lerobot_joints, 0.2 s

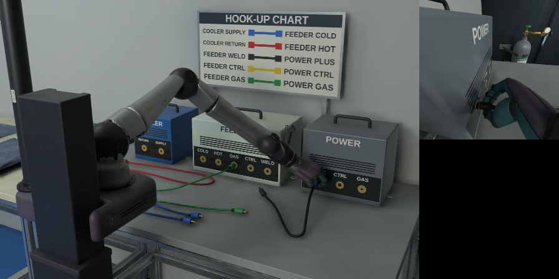R joints 4 73 -39 71 -18 6 122, 689 -373 881, 59 -8 -80, -12 -99 1, 11, tips 12 35 123, 25 59 124, 7 62 125, -10 43 56, -22 42 51. Torso joints 734. Base. Camera -831 -842 1547, 82 48 -31, 50 -86 -2
{"j1.pos": 4.0, "j2.pos": 73.2, "j3.pos": -38.8, "j4.pos": 70.5, "j5.pos": -17.7, "j6.pos": 5.6, "j7.pos": 121.7, "grip.pos": 11, "thumb_x.pos": 12.4, "thumb_y.pos": 34.6, "thumb_z.pos": 123.3, "index_x.pos": 24.5, "index_y.pos": 59.0, "index_z.pos": 124.1, "middle_x.pos": 7.4, "middle_y.pos": 62.2, "middle_z.pos": 125.5, "ring_x.pos": -10.5, "ring_y.pos": 42.5, "ring_z.pos": 56.0, "little_x.pos": -21.9, "little_y.pos": 41.6, "little_z.pos": 50.7, "t1.pos": 734.5, "forward.pos": 0.0, "left.pos": 0.0, "turn_left.pos": 0.0}

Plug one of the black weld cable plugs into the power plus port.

{"j1.pos": 3.8, "j2.pos": 72.2, "j3.pos": -38.8, "j4.pos": 72.1, "j5.pos": -17.9, "j6.pos": 5.2, "j7.pos": 121.3, "grip.pos": 0, "thumb_x.pos": 13.4, "thumb_y.pos": 43.1, "thumb_z.pos": 120.3, "index_x.pos": 23.5, "index_y.pos": 55.0, "index_z.pos": 123.1, "middle_x.pos": 6.9, "middle_y.pos": 57.2, "middle_z.pos": 123.5, "ring_x.pos": -10.7, "ring_y.pos": 42.7, "ring_z.pos": 55.8, "little_x.pos": -21.5, "little_y.pos": 41.5, "little_z.pos": 50.7, "t1.pos": 734.5, "forward.pos": -0.1, "left.pos": 0.0, "turn_left.pos": 0.0}
